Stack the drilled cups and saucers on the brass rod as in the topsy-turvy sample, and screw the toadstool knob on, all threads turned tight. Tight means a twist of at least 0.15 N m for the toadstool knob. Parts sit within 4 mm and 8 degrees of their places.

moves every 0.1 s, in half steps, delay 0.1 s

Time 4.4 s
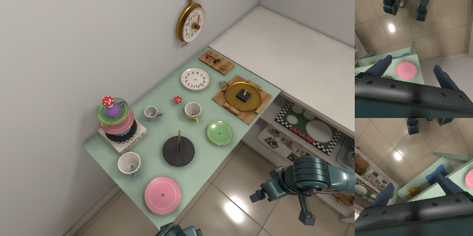C559 R574663281500600500406500466110e647620262 L500656248500600501406500466110e446614197

hold
B502498502
B506494506
B511489512
B517483518
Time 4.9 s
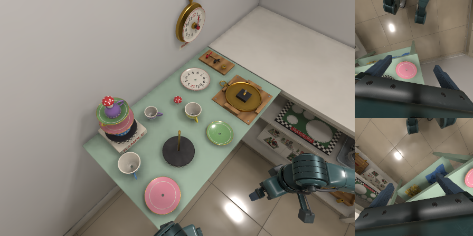C559 R573663283500600500406500465110e646620264 L500656250500600501406500465110e447614198

B523478523
B528473528
B532470532
B535467535
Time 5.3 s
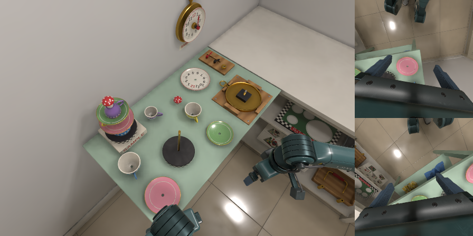C559 R571663296500600500409500458110e645620281 L500656258500600501409500458110e450614202

B537466536
B538465537
B538465537
B536466537
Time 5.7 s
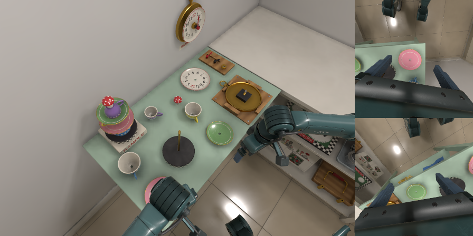C559 R564663317500600500414500449110e640620308 L498656270499600501414500448110e454614209

B534468535
B531471531
B527474527
B522479523
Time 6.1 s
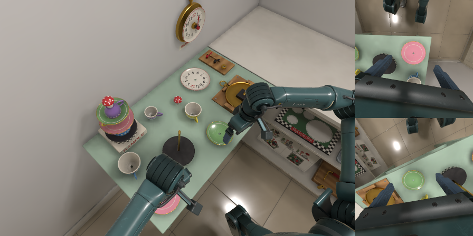C559 R557664334500600500420500440110e632620334 L496656282499600501420500440110e458614216

B517484518
B512489512
B506494506
hold
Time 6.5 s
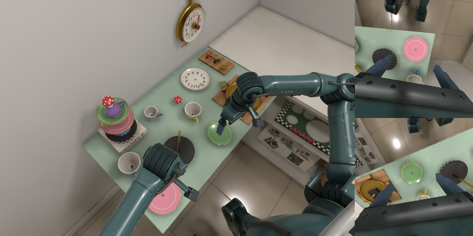C559 R552664342500600500423500437110e627620348 L494656287499600500423500436110e460614220

hold
B501499501
B502498502
B503497503
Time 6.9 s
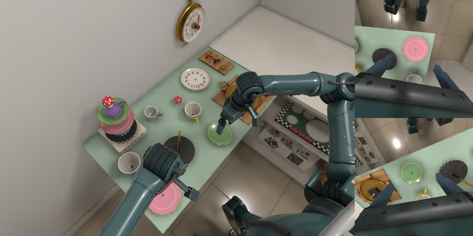C559 R552663342500600500423500436110e627620349 L494656287499600501423500436110e460614220

B504496504
B505495504
B505495505
B505495505
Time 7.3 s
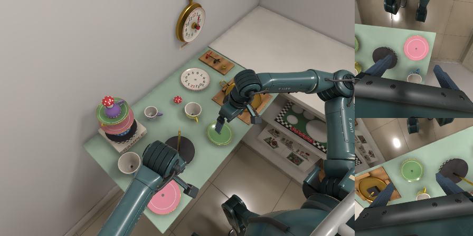C559 R551664344500600500424500436110e626620351 L493656288499600501424500435110e460614221

B505495506
B506494506
B507493507
B507493507
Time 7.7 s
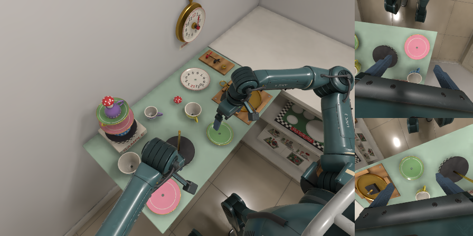C559 R549663347500600500425500434110e624620355 L493656290499600501425500434110e461614222

B507493507
B507493507
B508493508
B508492508
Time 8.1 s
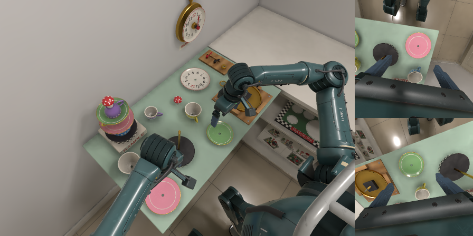C559 R547663351500600500426500433110e622620360 L492656292499600500426500432110e461614224

B508492508
B508492508
B508493508
B507493508
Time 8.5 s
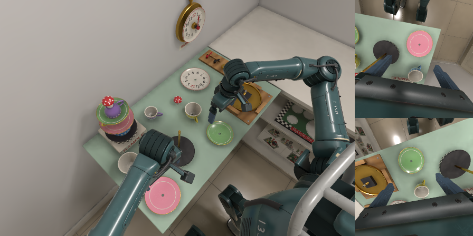C559 R545663354500600500428500431110e619620366 L491656295499600500428500431110e462614226

B507493508
B507493508
B507493507
B507493507
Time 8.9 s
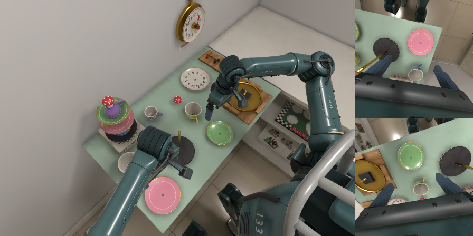C559 R542663358500600500429500429110e616620371 L489656297499600500430500429110e462614227

B506493506
B506494506
B505495505
B505496505
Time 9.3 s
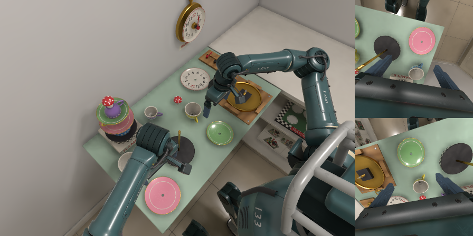C559 R540663361500600500431500428110e614620376 L489656299499600500431500428110e463614229

B504496504
B504496504
B503497503
B502498503
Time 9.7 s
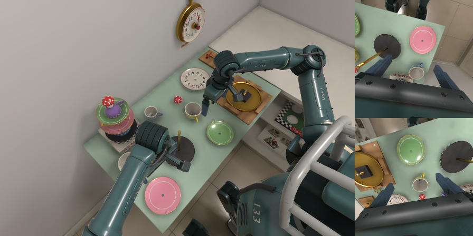C559 R539663363500600500432500427110e612620379 L488656300499600500432500427110e463614230

B502498502
hold
hold
hold
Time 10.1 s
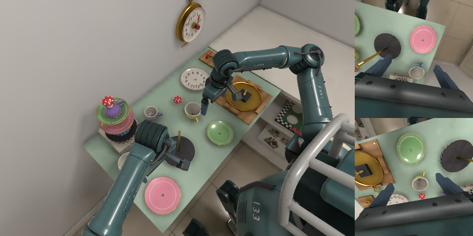C559 R538664364500600500432500427110e611620380 L488656301499600500432500427110e463614230

hold
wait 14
L500500500500498500500
L496500499500492500500
L492502498501482502500
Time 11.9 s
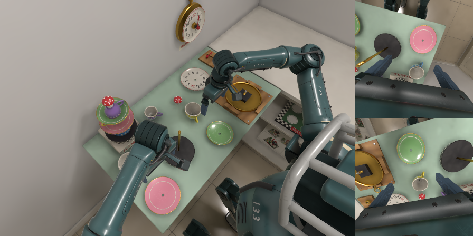C559 R538663363500600500432500427110e611620380 L488656301499600500432500426110e463614230

L479504503501474504500
L465508510501468504500
L448518520501466502500
L436526526503464503500
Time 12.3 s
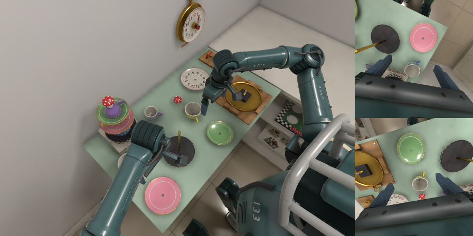C559 R538663363500600500432500427110e611620380 L483657301497600501446499416110e463614230

L429538532503464505500
L428550536501466504500
L430562537501466504500e496520524
L439570533501468504500
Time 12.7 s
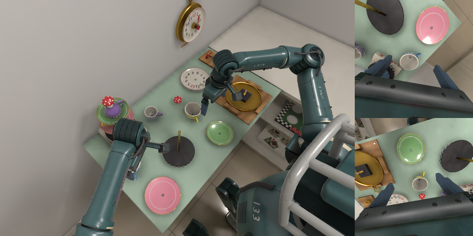C559 R538663363500600500432500427110e611620380 L469665308494600501470499405110e462618233

L453564526501474504500
L469552519501482502500
L485530511
L495510503502498500500
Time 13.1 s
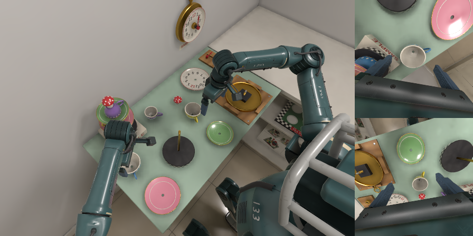C559 R538664363500600500432500427110e611620380 L458678314492600500489499401110e461623238

hold
hold
hold
hold
L496522499
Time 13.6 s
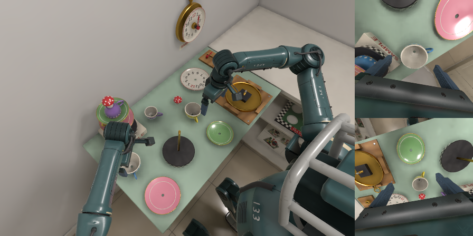C559 R538663363500600500432500427110e611620380 L458680314492600501490500400110e461624238

L494542499
L492552498
L494548499
L496542499
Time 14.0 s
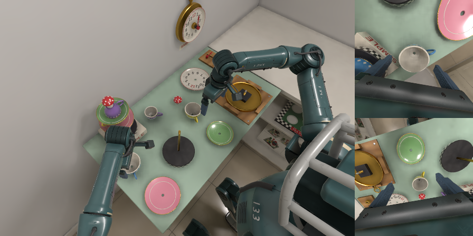C559 R538663363500600500432500427110e611620380 L457687314492600501490500400110e460627238

L498532501
L498516501
hold
L500500500
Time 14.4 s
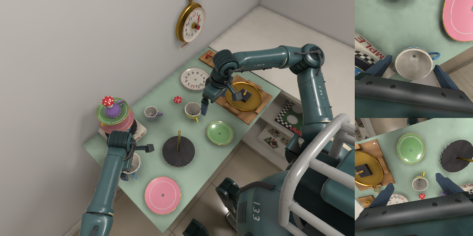C559 R538663363500600500432500427110e611620380 L456694314492600501490500401110e460630238

L500500500500498500460
L500500500500498500460
L500500500500500500460
L500500500500502500460
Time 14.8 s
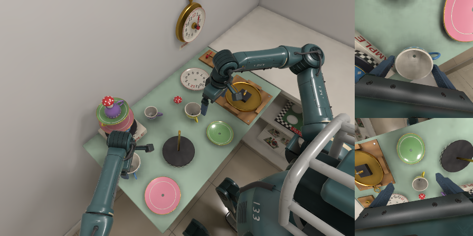C559 R538663363500600500432500427110e611620380 L456694314491600501491500400093e460630238

L500500500500500500460
L500500500500500500490
L500500500500500500490
L500500500500500500490
hold
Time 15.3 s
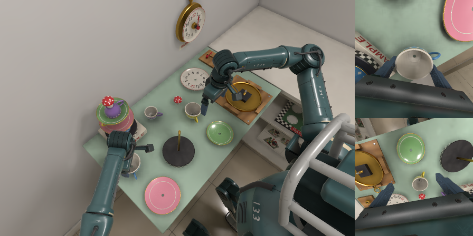C559 R538663363500600500432500427110e611620380 L456694314491600501490500400085e460630238

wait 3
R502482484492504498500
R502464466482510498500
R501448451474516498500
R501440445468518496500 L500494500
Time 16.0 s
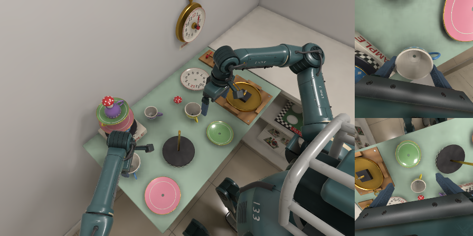C559 R538658359501600491428494430110e611619380 L456694314491600501490500400085e460630238

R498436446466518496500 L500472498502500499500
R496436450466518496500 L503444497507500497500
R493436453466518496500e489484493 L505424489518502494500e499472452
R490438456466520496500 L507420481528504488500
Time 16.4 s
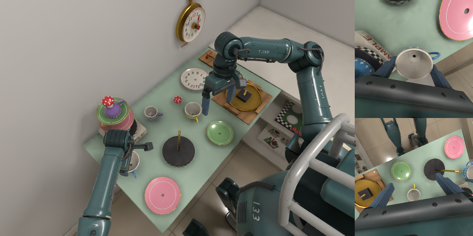C559 R538645347501594467419481444110e609616379 L456686313493600504490504401086e460628236

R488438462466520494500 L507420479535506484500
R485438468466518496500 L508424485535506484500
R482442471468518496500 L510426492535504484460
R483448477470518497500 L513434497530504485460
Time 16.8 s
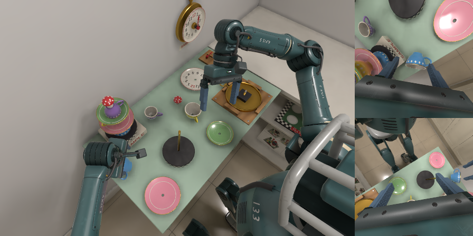C559 R535631340497584445412472462110e606614378 L458669310504596529488529405074e459626221

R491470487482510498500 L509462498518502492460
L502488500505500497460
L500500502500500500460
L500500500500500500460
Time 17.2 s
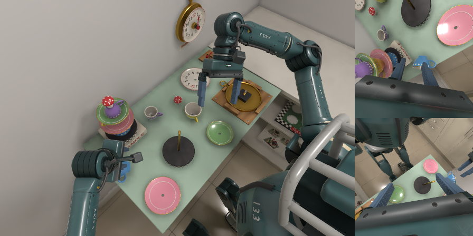C559 R533626337495577437409470471110e605614378 L459662309510591539489540409037e459627214

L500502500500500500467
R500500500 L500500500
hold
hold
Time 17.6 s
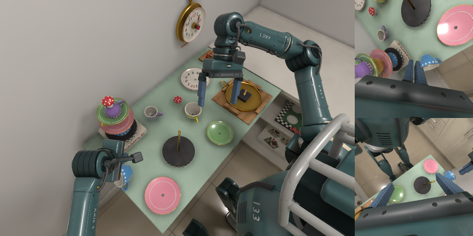C559 R533626337495577437409470471110e605614378 L459662309510591539489540409001e459627214

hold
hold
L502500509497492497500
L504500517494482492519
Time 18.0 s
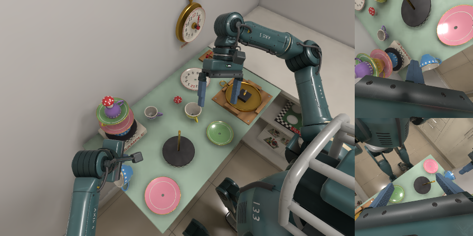C559 R533626337495577437409470471110e605614378 L459662309509591539490540409000e459627214

L502500519492478492500
L497498514490476491540
L492498508490476489532
L489498504492478490540
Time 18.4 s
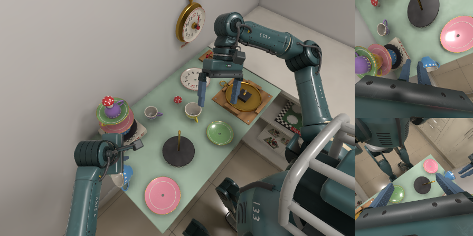C559 R533626337495577437409470471110e605614378 L459661313509593535508534406023e459625219

L486502497492480492536
L483504492492480492540
L480508489492480492539
L479512485492478492540
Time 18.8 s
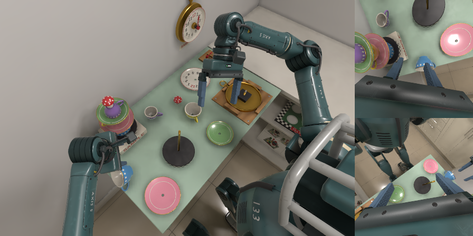C559 R533626337495577437409470471110e605614378 L456662312511595531524528407059e459624222

L478522480492478492540
L473532475492476490538
L469554466490472489500
L468570460488472489500
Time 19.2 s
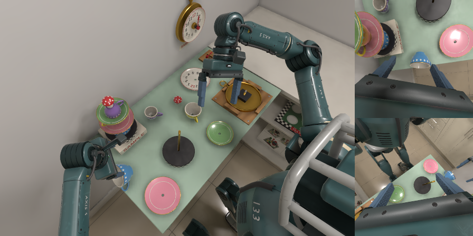C559 R533626337495577437409470471110e605614378 L451668307512596527542520411095e459626220

L476572463490476489500e497522477
L484558474494482492500
L491534486
hold
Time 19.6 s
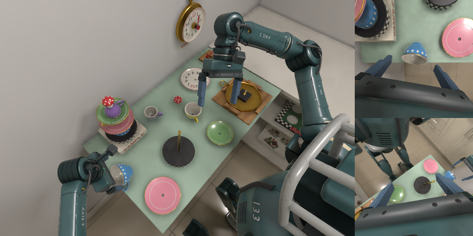C559 R533626337495577437409470471110e605614378 L446681300514596523557511418110e458631215

L500500500500500500500
hold
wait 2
L502522500498500501500
L501542502497500503500
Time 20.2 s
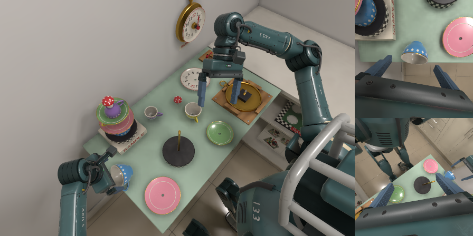C559 R533626337495577437409470471110e605614378 L446682300514596523557511418110e458631215

L503552505
L504548507500500502500
L504540507
L503528507
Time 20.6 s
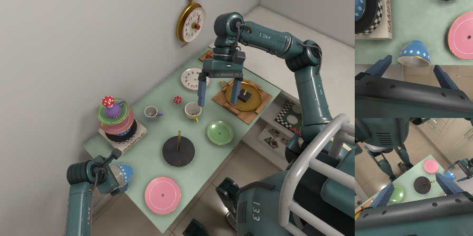C559 R533626337495577437409470471110e605614378 L446692301513597521556511418110e458635216

L501516502
hold
hold
L500500500500500500460
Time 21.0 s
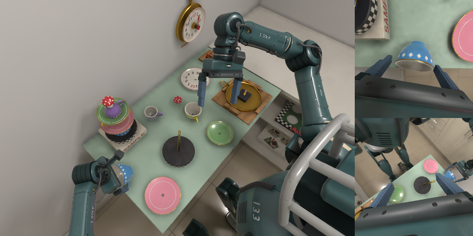C559 R533626337495577437409470471110e605614378 L447695302512597521556511418110e457636217

L500500500500500500460
L500500500500500500460
L500500500500500500460
L500500500500500500460
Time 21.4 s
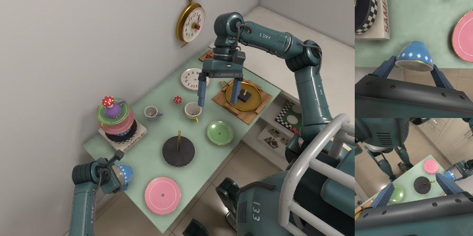C559 R533626337495577437409470471110e605614378 L447696302512597521556511418087e457636217

L500500500500500500490
L500500500500500500490
L500500500500500500490
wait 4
R487498503492504500500 L500472502
R472496504482510498500 L499444506504498499500
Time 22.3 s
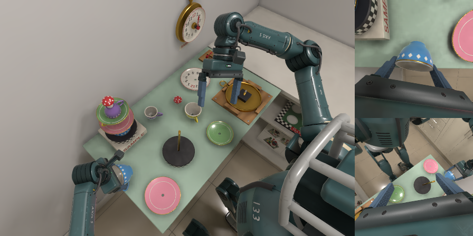C559 R533626337495577436409470471110e605614378 L447695302513597521556511418085e457636217

R458496504474514498500 L498416518516496494500e504472491
R446492502469516499500 L495402528527496490500
R434490499467518498500 L494394534531494489500
R430488494466518498500 L495396532534494487500
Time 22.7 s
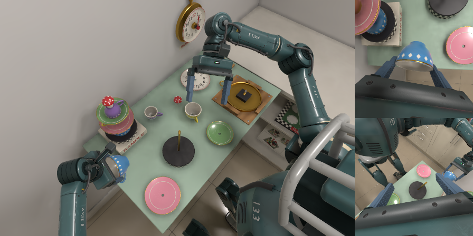C559 R523625338488563423407467487110e601617378 L446677306516592534559519422085e458632215

R424488490466518498500 L498400526534494486500
R421488487466518498500 L503404521534494487500
R418486483468518496500e449518490 L506408518534494487500
R416486480467518498500e449516488 L506412516536494488500
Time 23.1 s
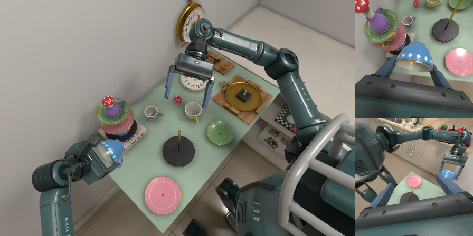C559 R507622336479542412405468508110e591623378 L446656312522579557565531431085e459630212

R415488476467518498500e452520486 L507418512536492488500
R418490474466518498500e454526487 L510424509534492487500
R421492471466518498500e456530487 L514430503534494487500
R423494469467518498500e462532487 L514434501534494487500
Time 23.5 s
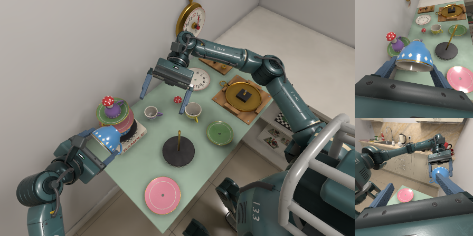C559 R489619331468521408407475527110e581627375 L448639314525560576572541444085e460631207

R429498469467518498500e468534488 L517442498534494487500
R436500468467518498500 L517448496534494486500
R444504466466518498500 L518458492534494486500
R451508464467518498500 L521464491534494487500
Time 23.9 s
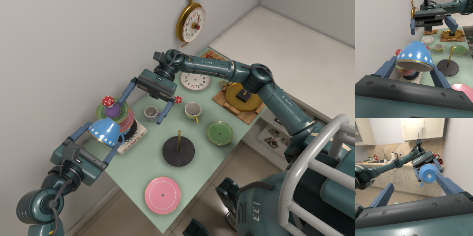C559 R474619324456499410411485543110e573634372 L451627314526537589578546459085e461634200

R466510469474516498500 L521472489534494487500
R479508476480512499500 L522480487534494487500
R489504487488506499500 L521490482534494487500
L521498482534494487500
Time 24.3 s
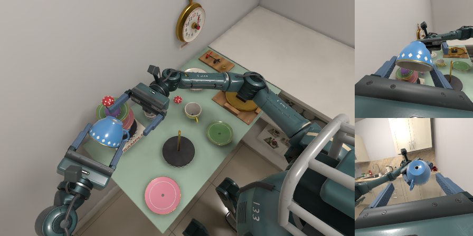C559 R468621318447484417416495554110e571643371 L456621311523511597584548474085e464640191

L518504484527496490500
L513508489520496492500
L508506494511498496500
L502502499504500499500
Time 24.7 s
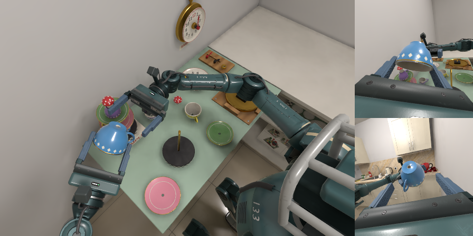C559 R467621318447483417416495554110e570644371 L459623308520492598588545486085e467645184

hold
hold
R495494478504502499500
R486488454509504498500
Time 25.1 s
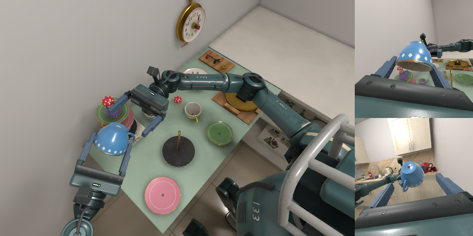C559 R467621317447484417416495554110e570644371 L459623308520491598588545486085e467646184

R479488442
R473490448
R475494459 L500500500
R480494471
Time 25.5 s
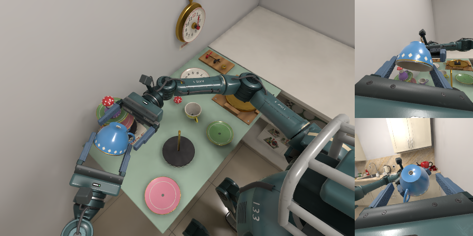C559 R462619306446487417417494555110e566640368 L459623308520491598588545486085e467646184

R490496483
hold
hold
R501500502502500500460
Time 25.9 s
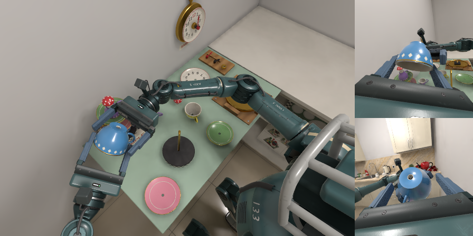C559 R460618303446487417417494555110e563640365 L459623308520491598588545486085e467646184

R502500500502500500460
R500500500500500500460
R500500500500500500460
R500500500500500500460
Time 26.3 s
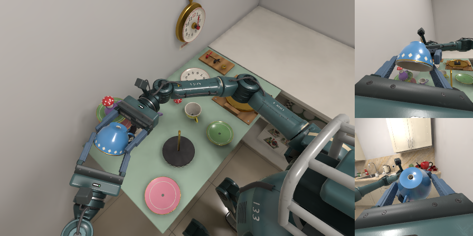C559 R461618303446488417417494555084e563640365 L459623308520491598588545486085e467646184

R500500500500500500490
R500500500500500500490
R500500500500500500490e500492500
Le500494498
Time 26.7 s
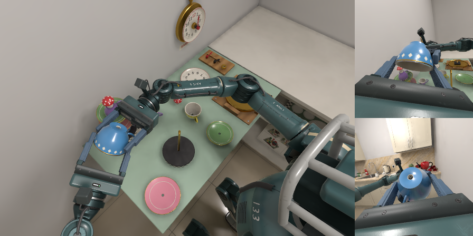C559 R461618303446488417417494555083e563640365 L459623308520491597588545486085e467646184

hold
hold
hold
hold
